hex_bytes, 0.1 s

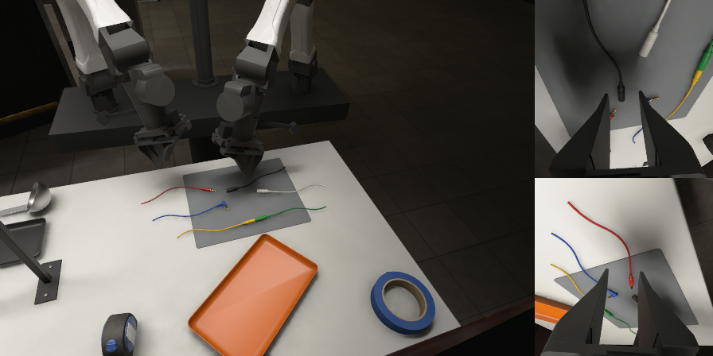R -223 514 549, 32 92 -21, 30 12 95, 30. L -21 540 552, -24 92 -31, 43 -18 -88, 30. Camera 595, 4 71 70, 100 -5 0

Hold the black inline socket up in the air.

7D37FD81C81180C7729877E07EC8357F580A8269A3
